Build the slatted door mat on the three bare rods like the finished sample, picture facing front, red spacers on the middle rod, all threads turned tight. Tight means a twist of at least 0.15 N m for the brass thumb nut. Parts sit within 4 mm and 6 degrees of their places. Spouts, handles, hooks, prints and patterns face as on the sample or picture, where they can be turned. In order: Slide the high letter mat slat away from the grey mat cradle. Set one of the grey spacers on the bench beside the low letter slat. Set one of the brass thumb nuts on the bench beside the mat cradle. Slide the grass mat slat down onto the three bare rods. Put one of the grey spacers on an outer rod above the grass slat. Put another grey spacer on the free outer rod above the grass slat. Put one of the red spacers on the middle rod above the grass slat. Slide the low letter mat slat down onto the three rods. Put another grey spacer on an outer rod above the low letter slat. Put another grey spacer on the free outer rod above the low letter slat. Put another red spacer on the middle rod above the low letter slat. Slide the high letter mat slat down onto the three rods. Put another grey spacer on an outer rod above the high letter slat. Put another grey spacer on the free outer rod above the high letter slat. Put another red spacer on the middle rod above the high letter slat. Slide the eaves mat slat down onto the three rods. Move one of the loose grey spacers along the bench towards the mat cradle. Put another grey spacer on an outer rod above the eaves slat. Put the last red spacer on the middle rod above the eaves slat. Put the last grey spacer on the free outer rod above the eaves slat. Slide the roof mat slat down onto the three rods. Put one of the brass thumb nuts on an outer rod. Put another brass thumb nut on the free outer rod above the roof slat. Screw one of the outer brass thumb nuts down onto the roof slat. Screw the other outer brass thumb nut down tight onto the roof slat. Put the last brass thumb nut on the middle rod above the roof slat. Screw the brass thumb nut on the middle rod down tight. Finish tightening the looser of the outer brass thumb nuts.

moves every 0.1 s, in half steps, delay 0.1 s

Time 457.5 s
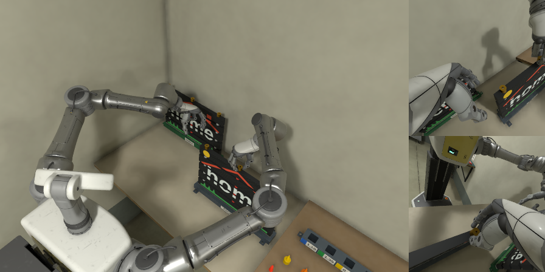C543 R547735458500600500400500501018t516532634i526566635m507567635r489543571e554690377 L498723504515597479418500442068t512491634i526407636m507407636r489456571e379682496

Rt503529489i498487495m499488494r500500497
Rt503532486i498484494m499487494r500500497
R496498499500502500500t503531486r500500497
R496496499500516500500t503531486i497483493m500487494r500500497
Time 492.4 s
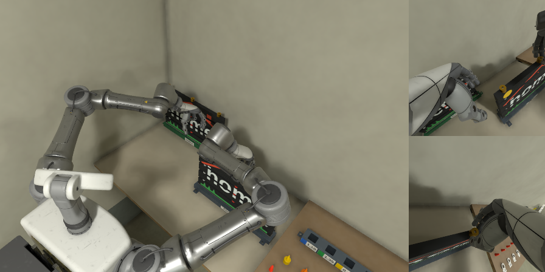C543 R547735458500600500600500509028t515529634i526573635m507572635r489545565e553676371 L497723504515597479418500442068t512491634i526407636m507407636r489456571e379682496

R500500498500460500500i500499500r500499505
R499500496500428500500r500498504
R499500496500402500500r500499503e529516420
R499500496500390500500
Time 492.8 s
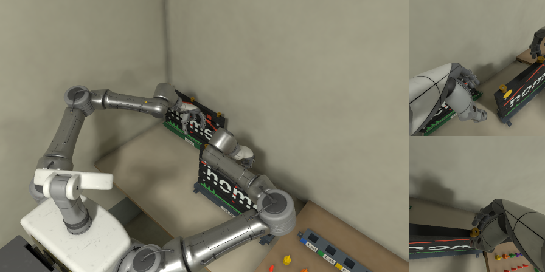C543 R547735458500600499585500553027t515529634i526572635m507572635r489544570e557678360 L497723504515597479418500442068t512491634i526407636m507407636r489456571e379682496

R499498496500390502500
R498498498502388502500
R498500500502398502500e508510455
R498498500504424501500
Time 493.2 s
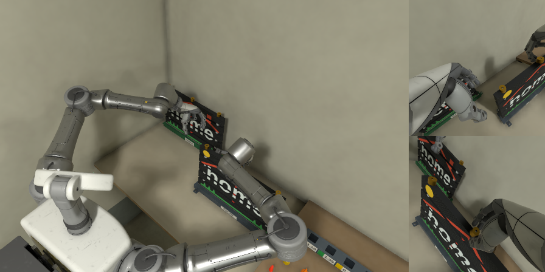C543 R547735458501600499517501599027t515529634i526572635m507572635r489544571e560681346 L498723504515597479418500442068t512491634i526407636m507407636r489456571e379682496

R498496500504452501500
R498498498502478502500
R498496498500494502500t500501500i500499500m500498500
Rt500503500i500496500m500495500
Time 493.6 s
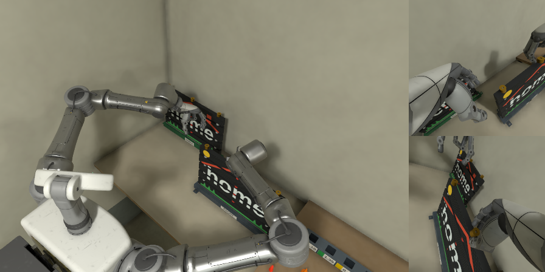C543 R547735458500600500502500600027t515529634i526572635m507571635r489544571e561682344 L498723504515597479418500442068t512491634i526407636m507407636r489456571e379682496

hold
Rt500503500i500496500m500495500
Rt500503500i500496500
Ri500496500
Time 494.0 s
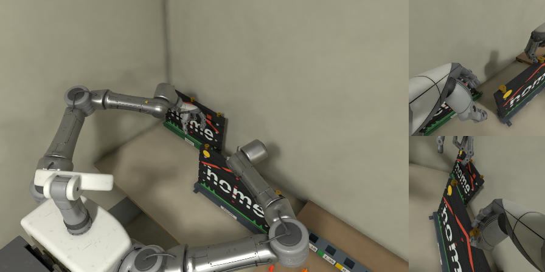C543 R547735458500600500502500600018t516532634i526567635m507566635r489544571e561682345 L498723504515597479418500442068t512491634i526407636m507407636r489456571e379682496

Rt500503501
Rt500505499i499498500m500496499
Rt501513496i498495498m500493497r500500497
Rt501513496
Rt501514496i499492498m499491497r500500497
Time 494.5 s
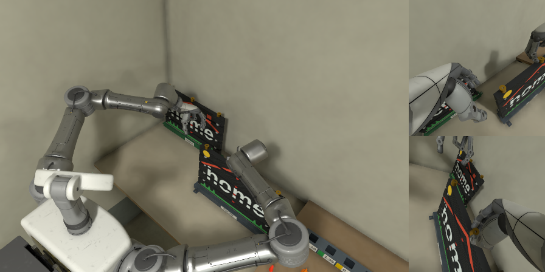C543 R547735458500600500502500600014t516535634i525565635m507565635r489544569e561682345 L498723504515597479418500442068t512491634i526407636m507407636r489456571e379682496

Rt501515496i499492498m499491497r500500497
Rt501515496r500500497
Rt501514496i499494498m500492497r500500497
Rt500512496i499495498m500493497r500501497
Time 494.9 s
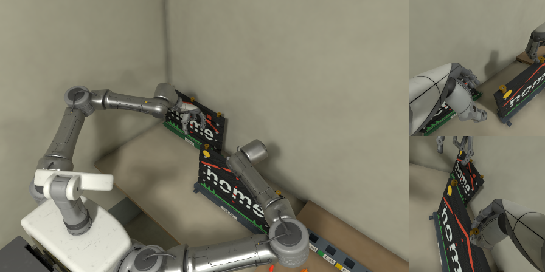C543 R547735458500600500502500600013t516535634i526564635m507564635r489544565e561682345 L498723504515597479418500442068t512491634i526407636m507407636r489456571e379682496

R498498498500504500500t501515495i499493498m500492497r500501497
R498500498500518500500t502525491i498489496m499487494
R498498498500532500500t502529488i498486495m499485493r500501498
R498498498500538500500t503531487i497485494m499484492r500501498
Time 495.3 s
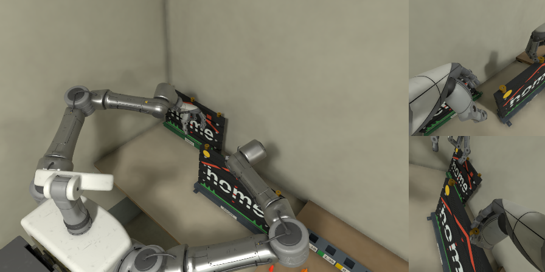C543 R547735458499600500517500598011t516536634i526563635m506563635r489545562e561682345 L497723504515597479418500442068t512491634i526407636m507407636r489456571e379682496

R498498498500538498500t503532486i497484494m500483492
R498498498500538498500t503533485m500482491r500501499
R498498498500534500500t503534485e496494519
R498498498500520500500t503534484m497481490
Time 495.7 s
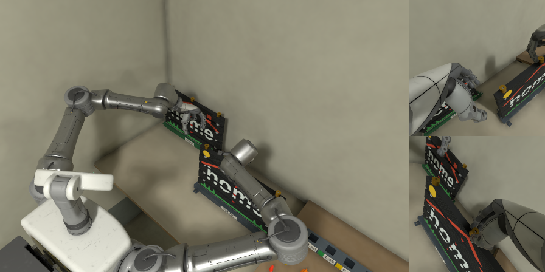C543 R547735458500600501542499591011t516536634i527562635m509564636r489546560e560681347 L498723504515597479418500442068t512491634i526407636m507407636r489456571e379682496

Rt503534484
Rt503534485
Rt503532485i496484493
Rt502527489i496486494m504486493
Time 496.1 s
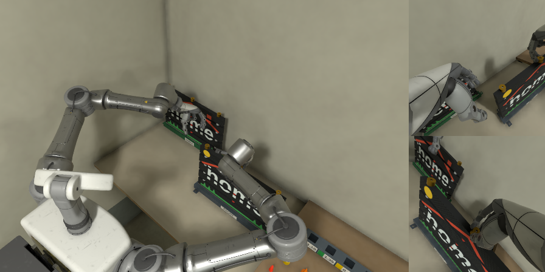C543 R547735458500600500542500591008t517538633i527562635m501561635r489546560e560681348 L497723504515597479418500442068t512491634i526407636m507407636r489456571e379682496

Rt501523491i496487495m505487494
R500498498500512500500t501526489i496486494m504486493
R498498498500526500500t500522491i497488495m501487493
R498498498498536500500t500524491m500486493
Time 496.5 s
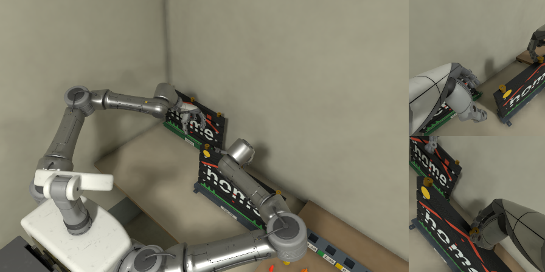C543 R547735458500600501550499586010t516537633i527563635m506564636r489546560e560680349 L497722504515597479418500442068t512491634i526407636m507407636r489456571e379682496

R498498498498538500500t500524491i496487495
R498498498500538500500t500524490m500485493
R498498498500538500500t500525490
R498498498500528502500t500525490
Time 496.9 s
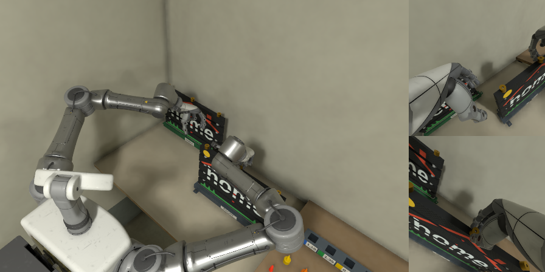C543 R547735458501600500572500569011t516536634i526563635m506564636r489546560e559680355 L497723504515597479418500442068t512491634i526407636m507407636r489456571e379682496

Rt500524491m500486493
Rt500524491i497488495
Rt500527489i497486494m499484492
R498498498500500500500t500528488
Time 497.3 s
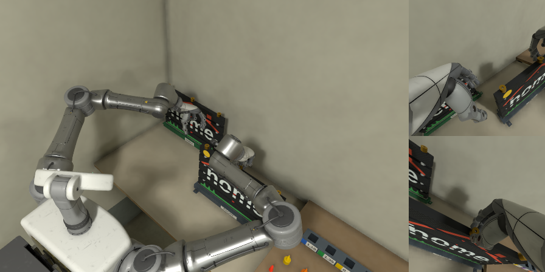C543 R547735458500600500576500565010t516536634i527562635m506563636r489546560e558679356 L497723504515597479418500442068t512491634i526407636m507407636r489456571e379682496

R500498498500510500500t500524491i496488496m499486493
R499498496500526500500t500527489i496487495m500484492e492492527
R499498496500536500500t501531486i496485494m501483491
R499498496500540500500t501533485i496483493m501482491
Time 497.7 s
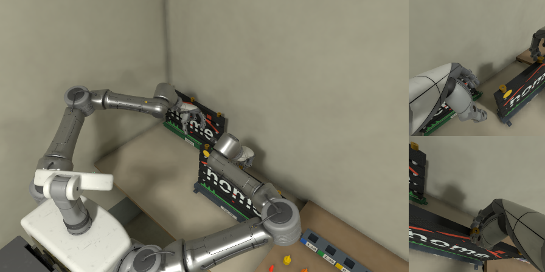C543 R547735458500600500585500553010t516536634i527562635m506563635r489546560e557678359 L497723504515597479418500442068t512491634i526407636m507407636r489456571e379682496

R499498496500540500500t501533485
R500498498500538500500t501533485m498482491
R500498498500526500500t501533485
R498498498500512500500t501534485i494484493
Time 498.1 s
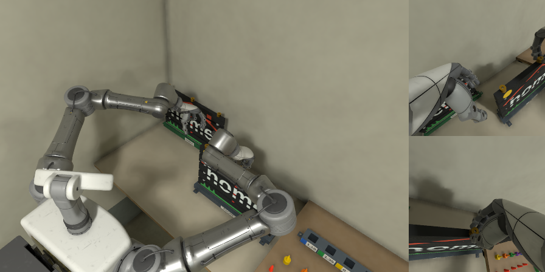C543 R547735458501600500595500531011t516536634i528562635m509564636r489546560e555677366 L497723504515597479418500442068t512491634i526407636m507407636r489456571e379682496

Rt502534485
Rt502534485
Rt501530488i496485494m497483492
Rt500515495i499492497m498492496
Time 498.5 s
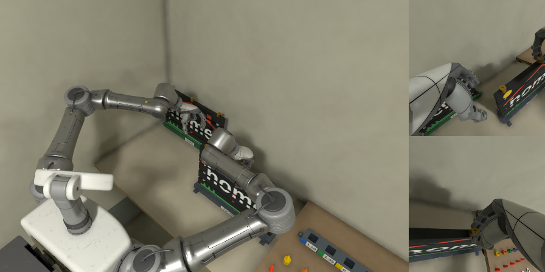C543 R547735458501600500596499529012t516535634i526564635m510564636r489546560e555677366 L498723504515597479418500442068t512491634i526407636m507407636r489456571e379682496

Rt500501500i501499500m499500500
R498500498t500499500m500501500
Ri500500499m501501500
Rt500500499i500500499m501501500
Rt500499500i500501500m500502500
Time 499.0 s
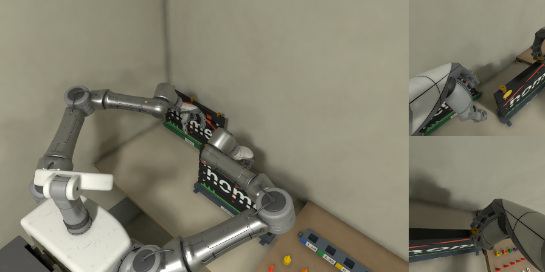C543 R547735458500600500596500529016t516533634i527565635m510565636r489546560e555677366 L497722504515597479418500442068t512491634i526407636m507407636r489456571e379682496

Rt499496500i500505500m500507500r500499502
Rt499493500i500509500m500510499r500498505
Rt499495500i499507500m498506499r500499506
Rt500499500i498503500r500499506
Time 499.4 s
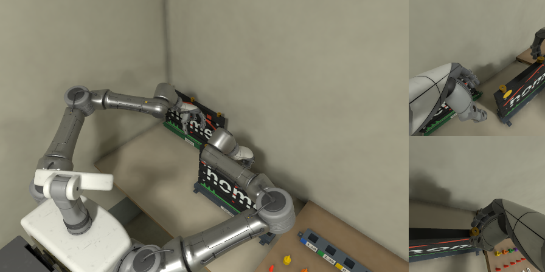C543 R547735458500600500596500529029t515528634i527572635m510573635r489545564e555677366 L497723504515597479418500442068t512491634i526407636m507407636r489456571e379682496

Rm498499500r500499506
hold
Ri500499500m499499500
hold
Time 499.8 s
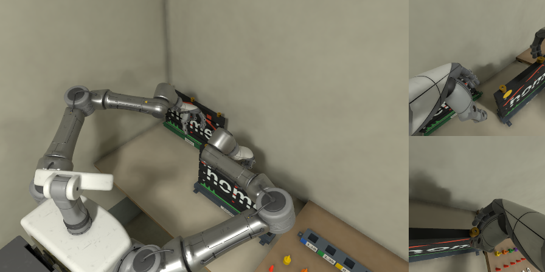C543 R547735458500600500596500529029t515528634i526573635m507573635r489544571e555677366 L497723504515597479418500442068t512491634i526407636m507407636r489456571e379682496

hold
R498498498500486500500
R498498498500466500500r500500501e509502475
R500498498500438502500
R499498496500412502500
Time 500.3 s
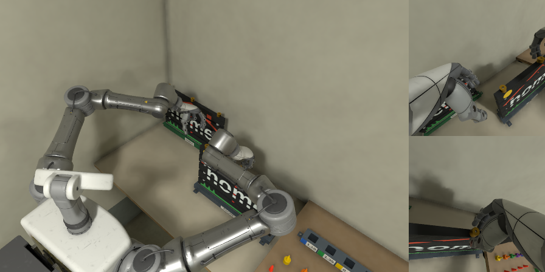C543 R547735458500600500590500545028t515528634i526572635m507573635r489544571e557678360 L497723504515597479418500442068t512491634i526407636m507407636r489456571e379682496

R499498496500398500500
R499498496502400500500e514514437
R500496498502424502500
R498496500502450502500
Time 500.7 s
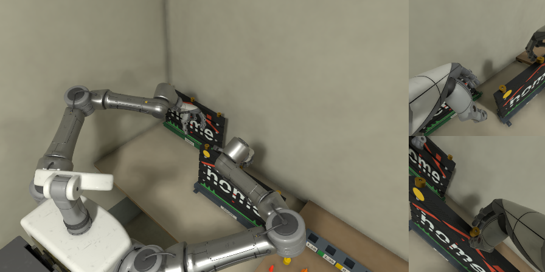C543 R547735458501600499541500591028t515528634i526572635m507573635r489544572e560680347 L498722503515597479418500442068t512491634i526407636m507407636r489456571e379682496

R496496501502476502500
R498498498t500502500i500499500m500499500
Rt501505500i500495500m500495500
R498498498500500500500
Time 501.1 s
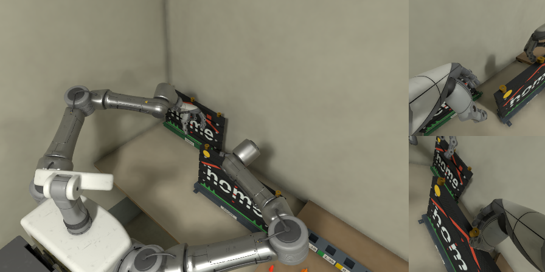C543 R547735458500600500526500596027t515529634i526572635m507572635r489544572e561681345 L497723504515597479418500442068t512491634i526407636m507407636r489456571e379682496

Rt501504500i500495500m500495500
Rt501504500i500496500m500495500
Ri500498500m500499500
Rt501515495i499493497m500494497r500500498
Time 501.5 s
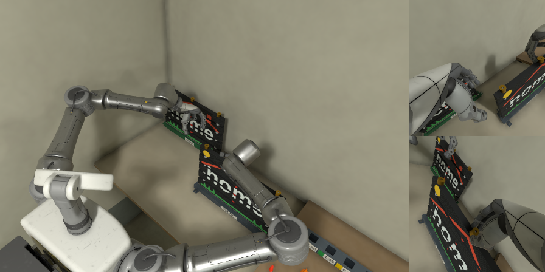C543 R547735458500600500526500596016t516534634i526566636m507566635r489544572e560681346 L498723504515597479418500442068t512491634i526407636m507407636r489456571e379682496

Rt503527489i498487495m500489494r500500497
Rt502526490r500500497
Rt502523491m499489495r500500497
Rt502522491r500500497
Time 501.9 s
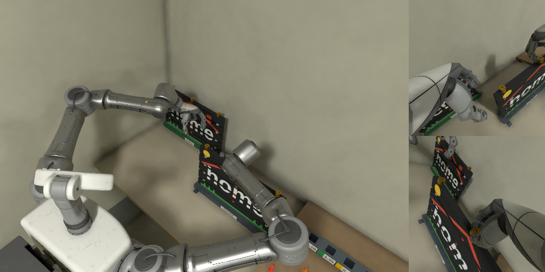C543 R547735458500600500526500596012t516537633i526564635m506565634r489544568e560681346 L498723504515597479418500442068t512491634i526407636m507407636r489456571e379682496

Rt502521492i497489497m499490496r500500497
Rt501520493i497490497r500500497
R498498498500502500500t502523491i497488496m500489496r500501497
R498498498500516500500t503531486i497484493m500486493r500501497
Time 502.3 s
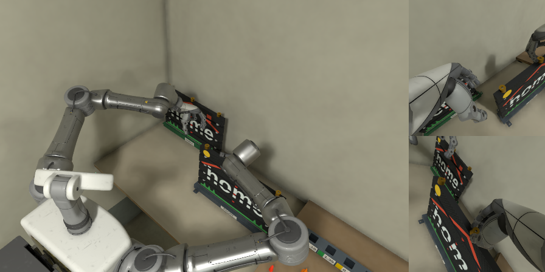C543 R547735458500600500527500596012t516537634i525565635m506565634r489544564e560681346 L498723504515597479418500442068t512491634i526407636m507407636r489456571e379682496

R498498498500530500500t503532485i497483493m500485493r500501497
R498498498500538500500t503533485i497482493m499484492
R498498498500542500500t503534485r500501498
R498498498500542500500t503534484
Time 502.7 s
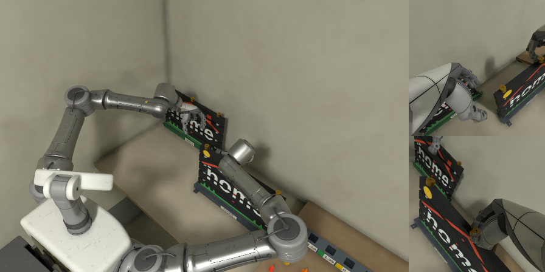C543 R547735458500600500549500587011t516537634i526564635m506564634r489545561e560681349 L497723504515597479418500442068t512491634i526407636m507407636r489456571e379682496

R498498498500538498500t503534484i496483493r500501499
R500498498498524498500t503533484e493492524
R500498498498510500500t503533485
R500498498500504500500t503533485
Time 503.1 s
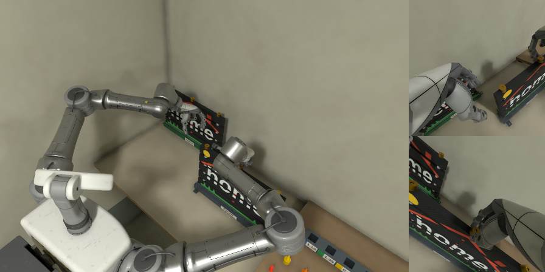C543 R547735458500600500564500577011t516537634i527564635m506564634r489546560e559680352 L497723504515597479418500442068t512491634i526407636m507407636r489456571e379682496

Rt503533485
Rt503533485
R500498498500504500500t503533485m500484493
R500498498500518500500t503533485
R500498498500532500500t503533485
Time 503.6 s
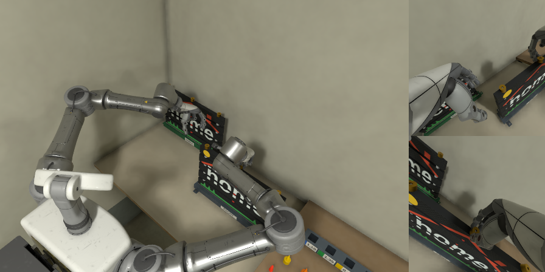C543 R547735458500600500565500576011t516537634i527564635m506564635r489546560e559680353 L497722504515597479418500442068t512491634i526407636m507407636r489456571e379682496

R500498498498540500500t503533484
R500498498498542500500t503533485
R499498496500544498500t503534485
R499498496500540498500t503534484
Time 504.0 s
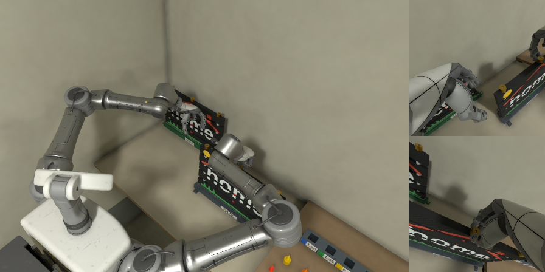C543 R547735458499600500583500556012t516536634i527564635m506565635r489546560e557679360 L497723504515597479418500442068t512491634i526407636m507407636r489456571e379682496

R501498496500526500500t503534484e490492529
Rt503534484i497485494m499483491
Rt503534484i497486494
R503498493t503534484m500482491
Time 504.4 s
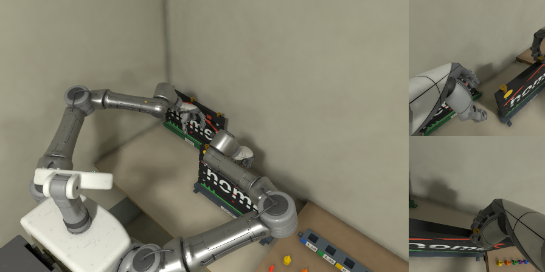C543 R546735458500600500590500543010t516537634i527561634m505565635r489546560e556677362 L497723504515597479418500442068t512491634i526407636m507407636r489456571e379682496

Rt502526490i497490496m501486494
Rt500509497i499497499m500495498
Rt500499500i500501500m499500500
Rm499500500
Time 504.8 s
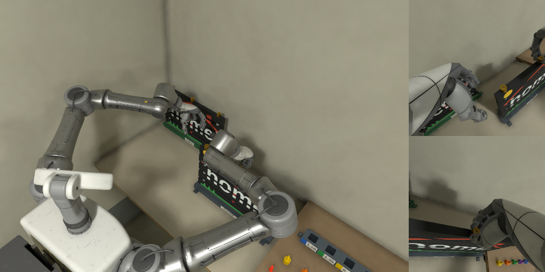C543 R547735458500600500591500542012t516536634i527562635m506566635r489546560e556677362 L497723504515597479418500442068t512491634i526407636m507407636r489456571e379682496

Rm499501500
Rt500501500i500500499m499501500
Rt500499500i500502500m500503500
Rt499495499i500507500m500507500r500499503
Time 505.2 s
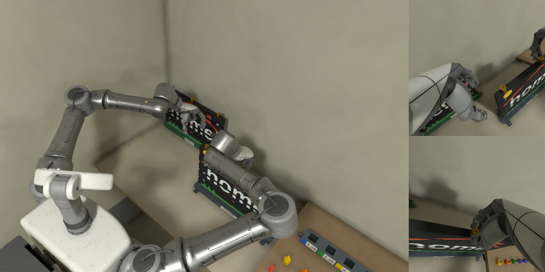C543 R547735458500600500591500542016t516533634i527564635m505567635r489546560e556677362 L497723504515597479418500442068t512491634i526407636m507407636r489456571e379682496

Rt499494499i500509500m501505500r500498506
R500498498500500500500t499495500i499507500m501503500r500498508
R498498498t500499501i499503501r500498507
Rm501500500r500499505
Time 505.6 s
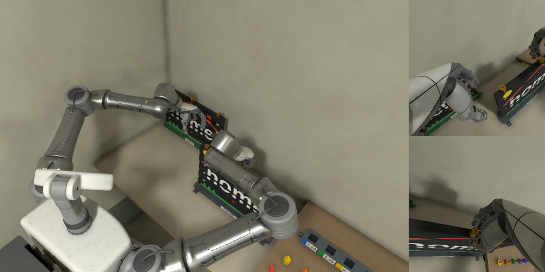C543 R547735458500600500591500542029t515527634i526573635m506573635r489544568e556677362 L498723504515597479418500442068t512491634i526407636m507407636r489456571e379682496

hold
hold
hold
R498498498500488500500 L498484498
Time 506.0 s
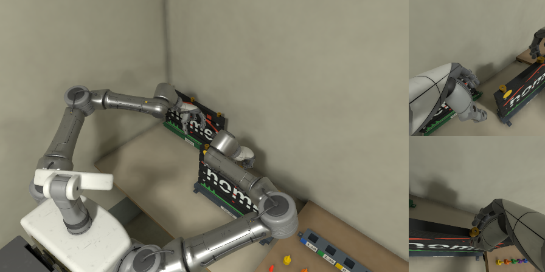C543 R547735458500600500591500542028t515529634i526573636m507573635r489543571e556677362 L497723504515597479418500442068t512491634i526407636m507407636r489456571e379682496

R500498500500470500500 L498468498
R500498500500446500500 L499452496
R500498500500424500500 L499446496
R498498500500414500500e514514445 L499452496
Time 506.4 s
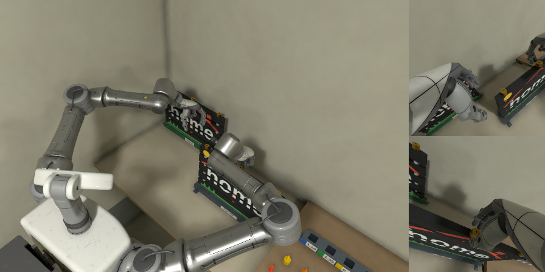C543 R547735459500600499570501571028t515529634i526573636m507573635r489543571e559680355 L497714504515597479418500442068t512491634i526407636m507407636r489456571e380679495

R498498500502414502500 L500466498
R497498503502434502500 L498484500
R498498502502458502500
R496498501502478500500
